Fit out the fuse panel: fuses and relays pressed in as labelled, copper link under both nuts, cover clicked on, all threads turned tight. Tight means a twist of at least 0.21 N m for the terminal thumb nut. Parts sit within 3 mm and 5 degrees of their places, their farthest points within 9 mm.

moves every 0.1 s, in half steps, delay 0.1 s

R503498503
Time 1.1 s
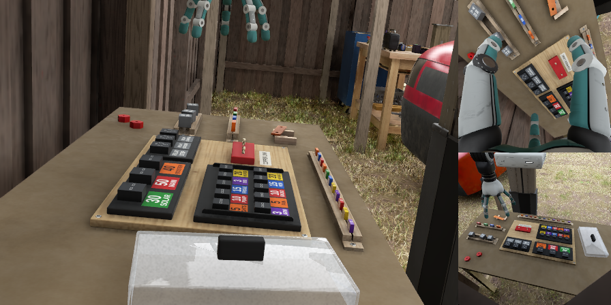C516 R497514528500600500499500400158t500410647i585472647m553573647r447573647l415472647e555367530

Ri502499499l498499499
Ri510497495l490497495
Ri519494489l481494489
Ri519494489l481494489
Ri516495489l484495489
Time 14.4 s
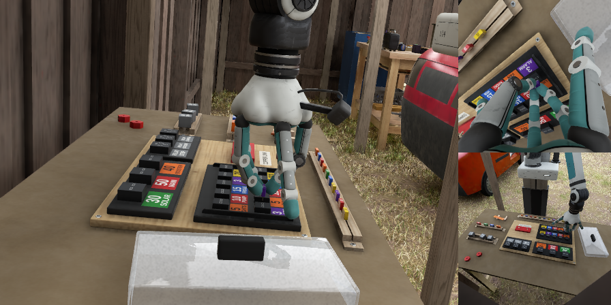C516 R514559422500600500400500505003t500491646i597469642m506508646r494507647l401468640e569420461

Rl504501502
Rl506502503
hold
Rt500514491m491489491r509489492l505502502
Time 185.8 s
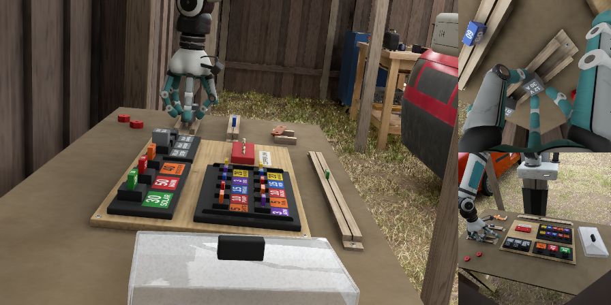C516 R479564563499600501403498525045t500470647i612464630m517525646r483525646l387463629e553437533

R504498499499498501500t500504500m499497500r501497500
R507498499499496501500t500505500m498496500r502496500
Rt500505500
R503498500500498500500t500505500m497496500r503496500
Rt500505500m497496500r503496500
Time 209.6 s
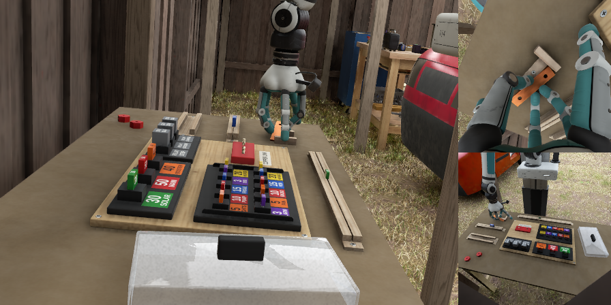C516 R533568557500600500404500527018t500486645i600468639m509514646r489517645l402468640e570413536

R503466500i496501502r501498499
R497450489500498500500r501498499l501500501
R488440469500496500500i497501502m499499500
R484452459501494499500t500498502i516495488m501502502r499501502l483494488
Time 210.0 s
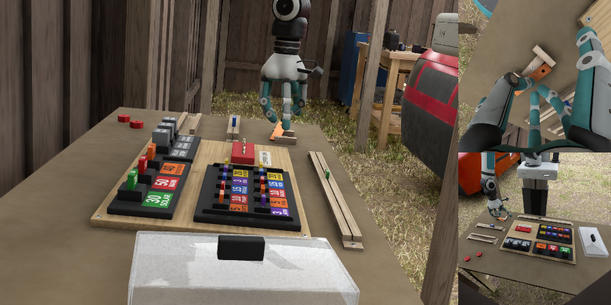C516 R532559554500600500403500526013t500488644i597469641m508510645r490515645l404469642e575406532

R490476473t500501502m499499502r500499502
hold
R501500501499500501500t500504501m497497501r502497501
Rt500504500m497496500r503496500
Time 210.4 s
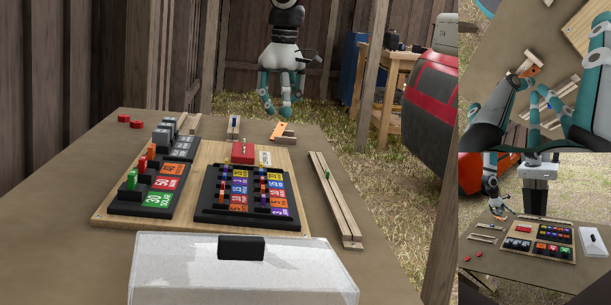C516 R530556550500600500403500524012t500489647i612464630m507510647r489514647l388464630e575404529

Rt500505500m497495500r503496500
Rt500505500m496494502r504495500
R501500501t500496500m499499502r501498500
R503506506503500500500t500491500m505508499r499502499
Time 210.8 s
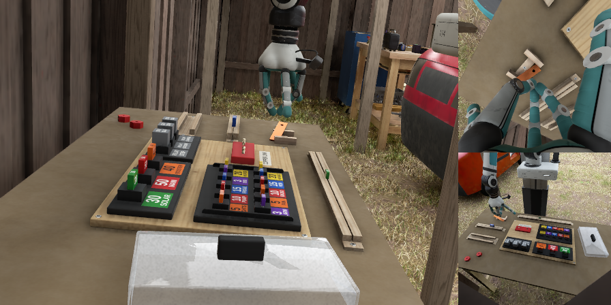C516 R530556551500600500403500524004t500493647i613464629m506507651r492511648l388463630e575404529

R504510510507500499500t500488500m506509496r496505499
R504514513507500499500t500488500m508511496r495508499
R503514514507500499500t500488500m509513498r493510500
R504516516507500499500t500490500m508511500r494509501
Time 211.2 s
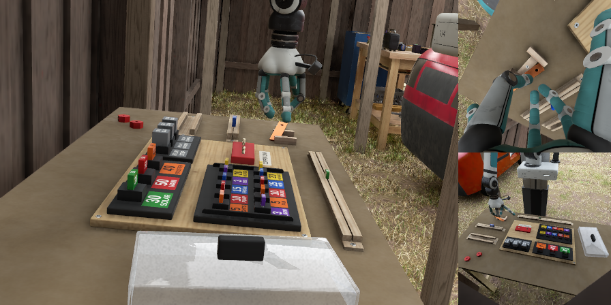C516 R531559553501600505403500524025t500478647i613464629m512516647r488517646l388463630e574406530

R504516513507500499500r496506501
R506516514507502499500r498503500
R503514514510502498500m501502500
R504512513510500498500
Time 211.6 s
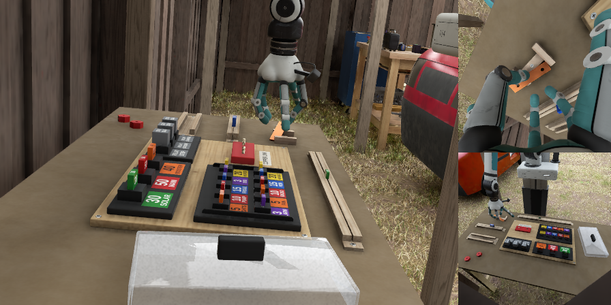C516 R531563556503599510403500525040t500472647i613464629m517523647r484522647l388463630e571409531

R503508508507500499500
R503504506
hold
hold
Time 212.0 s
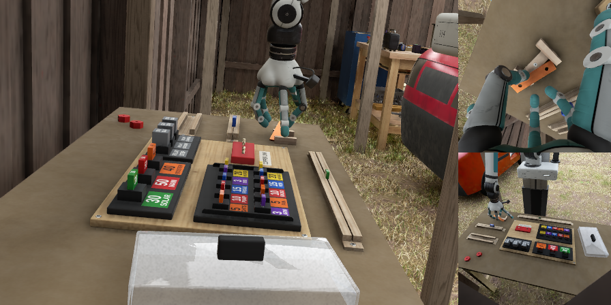C516 R532564558503599513403500525040t500472647i613464629m517523647r484523646l388463630e570410531

R503500500
R503510500
R503520500503502500500
R500524500
R500520500
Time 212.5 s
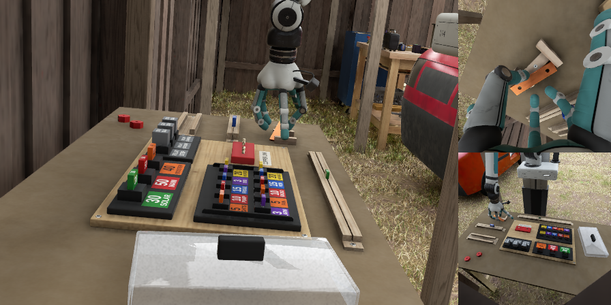C516 R532567558504599514403500526040t500472647i613464629m517523647r484523646l388463630e568413531

R503512500
R503504500
hold
hold
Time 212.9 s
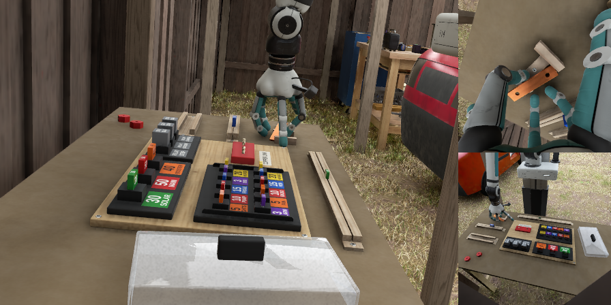C516 R532570558504599515403500526040t500472647i613464629m517523647r484523646l388463630e567414532

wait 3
Rt500504500m498497500r502497500
Rt500506500m497496500r503496500
Rm497496500
Rt500506500m497495500r503496500
Rt500506500m497495500r503496500
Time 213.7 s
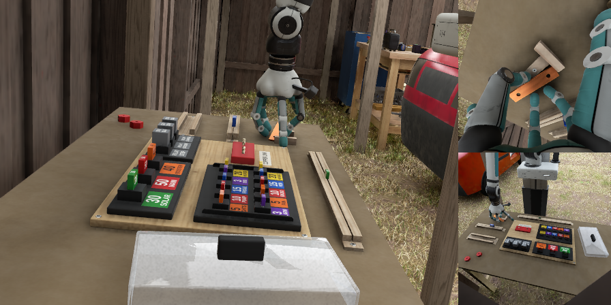C516 R532570558504599515403500526031t500477647i613464629m514520647r486519646l388463630e567414532

Rt500506500m497495500r503496500
R501500501t500506500m496495500r503496500
Rt500501499m499499499r503496500
Rt500505497i499500501m497497497r501497498l501500500
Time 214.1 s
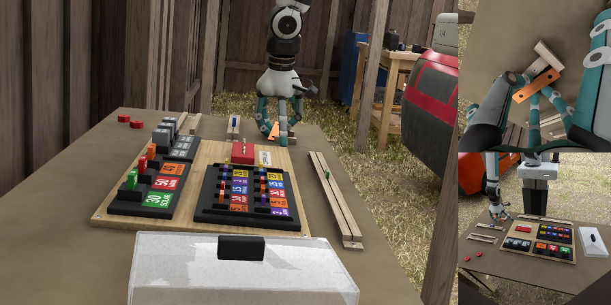C516 R532569558504599515403500526023t500481648i613464629m512516648r489516648l388463630e567414532

Rt500507496i494502505m497494496r502495497l504501503
Rr502496497l506502505
Ri494502505m498495498l506502505
Ri494502505l506502505
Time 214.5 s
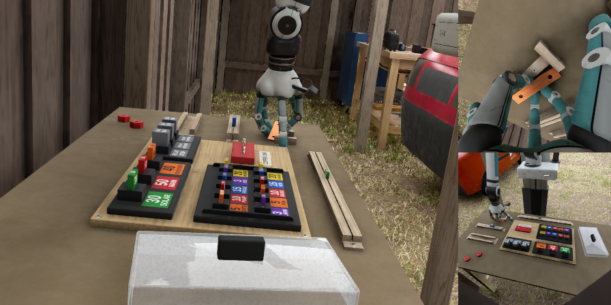C516 R532570558504599514403500526021t500482647i607465634m511516646r489516646l393465634e567414532

Ri494502505m499495498r501496498l506502505
Ri494502504l506502504
Ri494502504l506502504
R500498500t500507497i494502504l506502504
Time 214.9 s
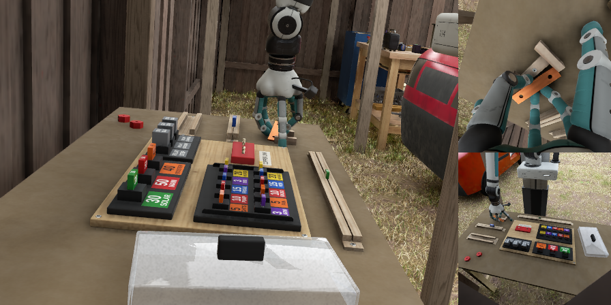C516 R532570558504599514403500526021t500482647i601467638m511516647r489516646l400467639e567414532

Ri493502504l506502504
R503496500
R503494500
R503492500
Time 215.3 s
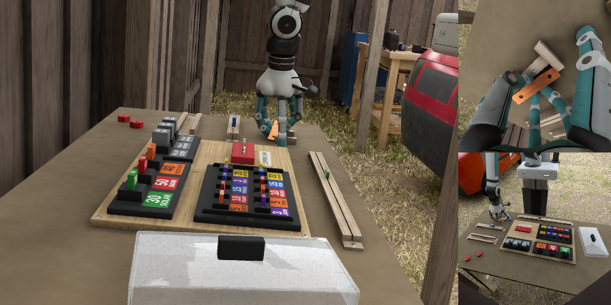C516 R532569558504599514403500526021t500482647i596469641m511516647r490516646l405469642e567414532

R501482501500500500500
R501464501
R498448490i499500501m499494498r500496499l501501500
R493436470497498500500r502499499
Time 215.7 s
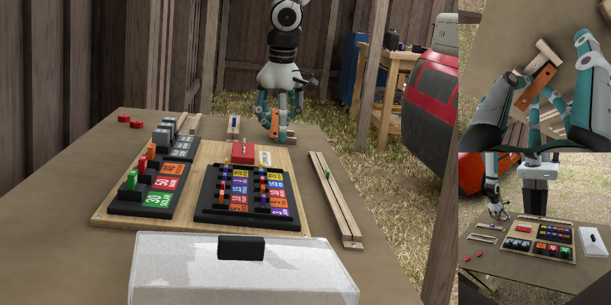C516 R531563557504599514403500526019t500484647i594469642m512516647r490513645l406469643e571409530

R481444445492494500500
R471468421489492500500
R465490404487490502500t500504498m496494497
R462498399487488502500
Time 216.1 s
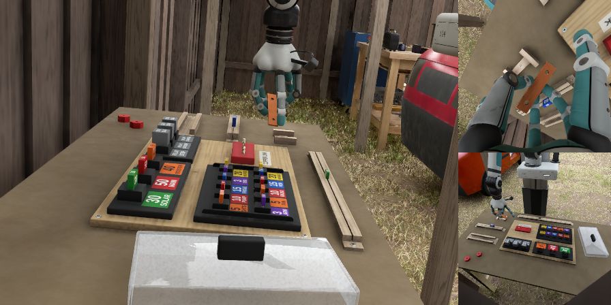C516 R525555542503600508402501520018t500484646i594469643m513516647r492513645l406470643e573404521

R462498399486490500500
R464500400484490502500t500503498m496497498r500499500
R464500400484490502500t500502499
R466500403484490502500t500497502i519494486m501503502r498502502l481493486
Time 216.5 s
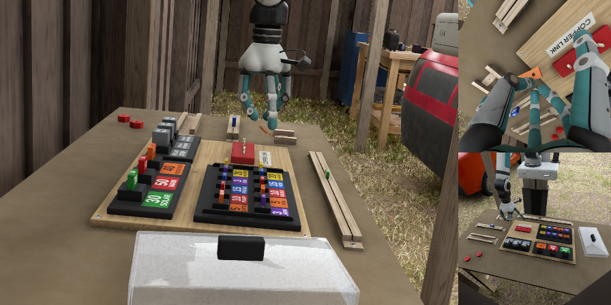C516 R517555520502600498401502513010t500489644i594469643m508510644r492512644l406470643e569406513

R477498438t500500503m500500502r500500502
R493500479m499499502r501499502
Rt500503501r502497501
Rt500505500m497496500r503496500
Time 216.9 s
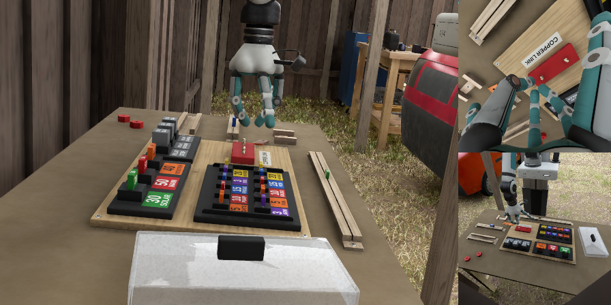C516 R514555511502600494401502510010t500488647i612464630m508511647r492512647l388463630e568407510

Rt500505500m497496500r503495500
Rt500505500m497496500r503495500l499500500
R501498501t500505499m496495501r504495499
R503492500507500501500m495495501r505494501
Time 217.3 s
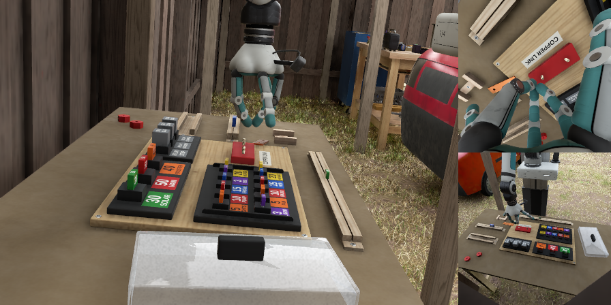C516 R514555512501600494401502510002t500494647i612463629m507507648r493508648l386463628e568407510

R503486500511500503500t500509495i499501501m493493495r507492495l502501502
R501488499509500503500t500514492i494502505m491489490r510489491l506502506
Rt500507496m494495494r506495494l507502506
Rt500504498i494502505m496497496r504497496l506502505
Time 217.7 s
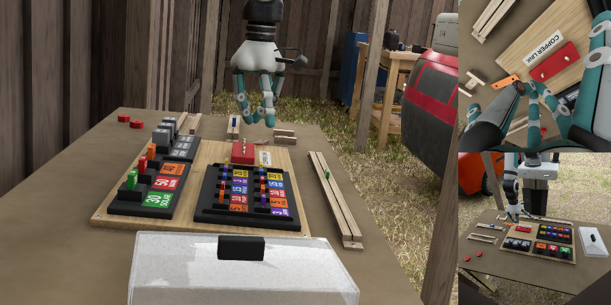C516 R514553511500600500401500510000t500496646i608465633m506506648r494506648l391464633e569405508

Ri494502505l506502505
Rt500502499i494502504m496497497r504497497
Rt500490504i498501502m503507502r497506502l501501501
Rt500465509i503499497m515523507r485523507l497499497
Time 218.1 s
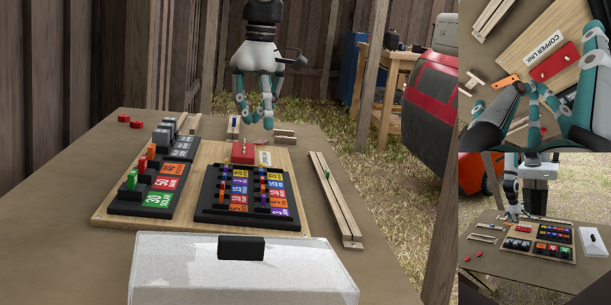C516 R514554511500600500401500510001t500495647i602467637m507508648r493508648l396466637e569405508

Rt500434506i508497494m536553504r464552504l493498494
Rt500434500i509497492m539555500r461555500l492497493
Rt500448493m534546492r466546492
hold
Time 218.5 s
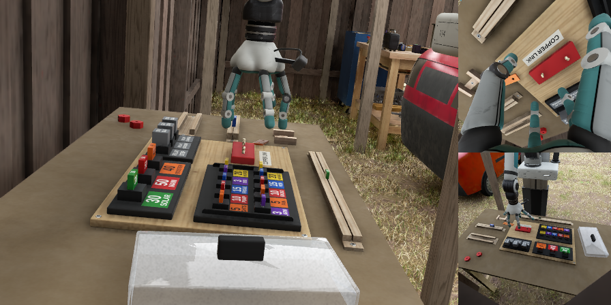C516 R514554511500600500401500510134t500425652i611464631m544561652r456560652l389464631e569405508

Rt500485495m509512494r491512494
Rl499500499
Rt500495498
R503500503t500507500m499499500r501498500
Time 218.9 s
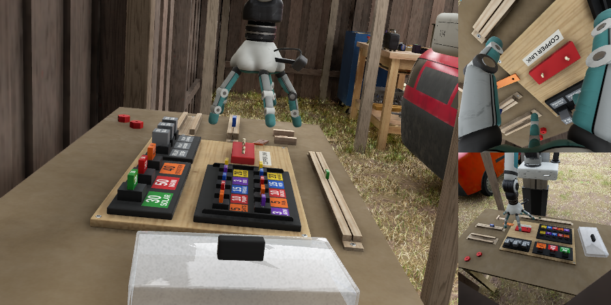C516 R514554511500600500401500510158t500410647i612463629m553572647r447572647l388463629e569405508

R504500507t500513500m496495500r504495500
R506500511500502500500t500513500m494493500r506493500
R506500517499504501500t500509499m494491500r506492500
R507500518t500506500m494491500r506492500
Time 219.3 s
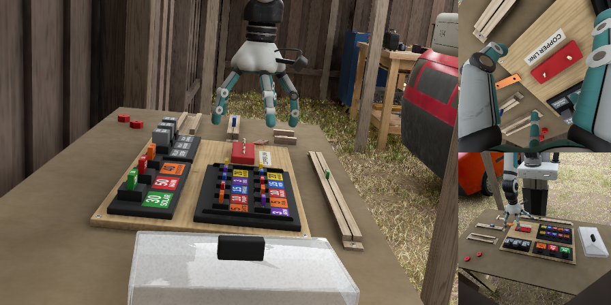C516 R515554513500600499401500512142t500424647i612463629m547565647r453565647l387463629e569405509

R507500521497502500500t500504500m494491500r506491500
R509500523497504500500t500504500m493491500r507491500
R509502525t500505500m493491500r507491500
R510502527500504500500t500506500m493491500r507491500
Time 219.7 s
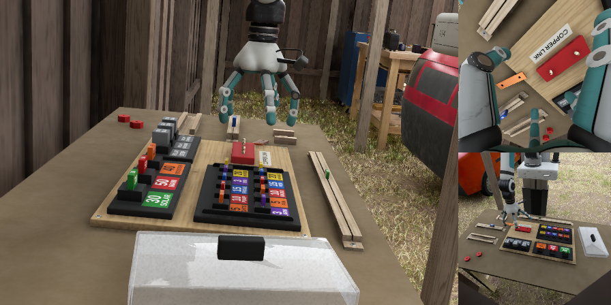C516 R516554518500600498401500514121t500429647i612463629m539554647r461554647l387463629e569405512

R512502528t500507500m493491500r507491500
R512502531499502501500t500507500m493491500r507491500
R512502531499502501500t500508500m493491500r507490500
R512502531499504501500t500508500m493490500r507490500
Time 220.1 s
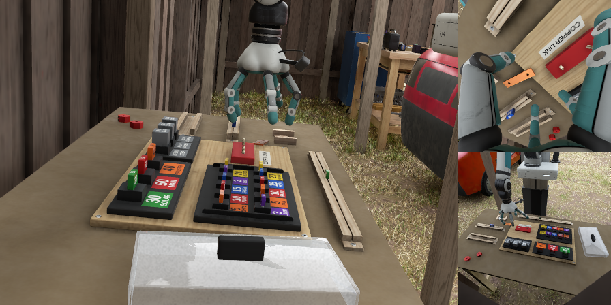C516 R518555524499600497401500516098t500438647i612463629m532544647r468544647l387463629e570405515

R510502527t500508500m493490498r507490498
R510500524499504499500t500508500m493490494r507490494
R510500521t500509500m493490490r507490490
R509500520499502501500t500510500m494491488r506491488
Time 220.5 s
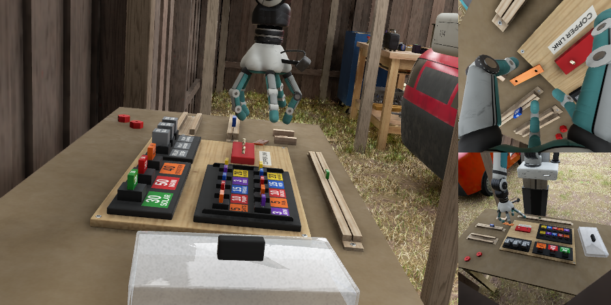C516 R520556529500600496402500518071t500448647i612463629m523532642r477532642l387463629e571405519

R506500517499502501500t500511496m494492491r506492491
R506500514500504500500t500512492m494492495r506492495
R506500511500504500500t500512489m496495498r502497498
R504500510t500511489m498497499r502497499
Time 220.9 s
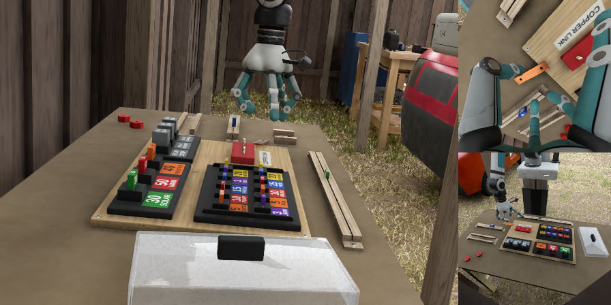C516 R521556532499600496402500521046t500462640i612463629m516523633r484523633l387463629e571405520

Rt500510493m498497500r502497500
Rt500509496
Rt500506499m500499500r500499500
Rt500501499i499500501m496495496r504495496l503501502
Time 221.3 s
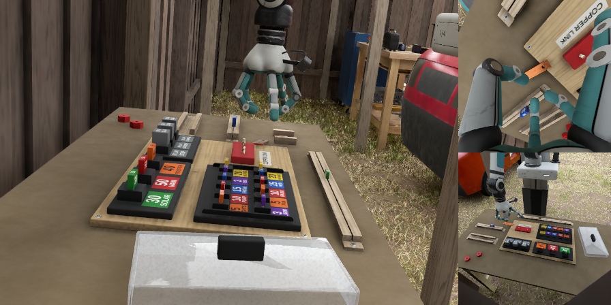C516 R521556533499600496402500521035t500474633i612463629m515520633r485520633l387463629e571406521

Rt500495500i501500500m499499500r501499500l500499500
Rt500498500l499500500
Rt500503501
Rt500508496i498501502m497496497r503496497l502501502
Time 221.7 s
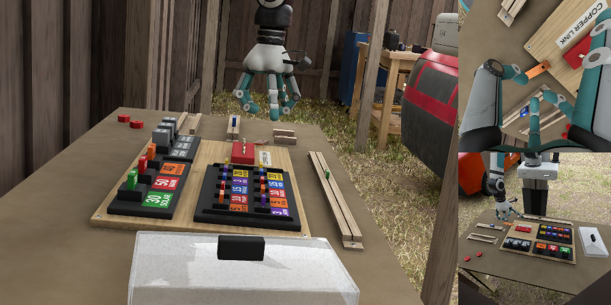C516 R521556533499600496402500521034t500472633i614463628m513519633r486519633l387463629e571406521

Rt500514492i495501504m493491493r507490493l505502505
Rt500501500i499500500m501501500r499501500l500500499
hold
hold
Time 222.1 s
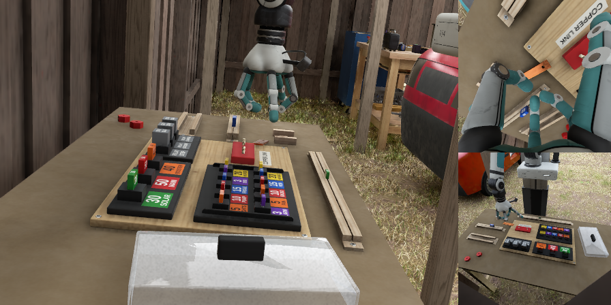C516 R521556533499600496402500521025t500478631i611464630m512516631r488516631l390464632e571406521

R503516500l498499498
R501534499497502500500i501500500l498499498
R501542499i500500501
R501536501i500500501l496499496
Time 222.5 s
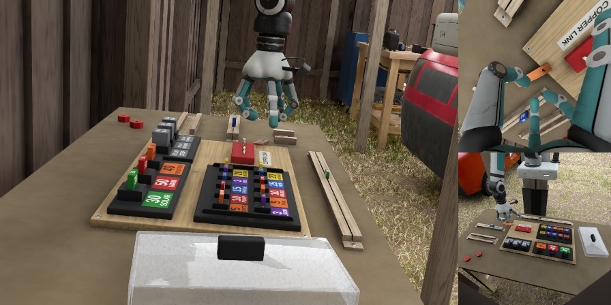C516 R521562532499600494402500522032t500476632i613463628m514519632r486519632l391465633e567410522

R503522500
R503508500
Ri501500499
hold
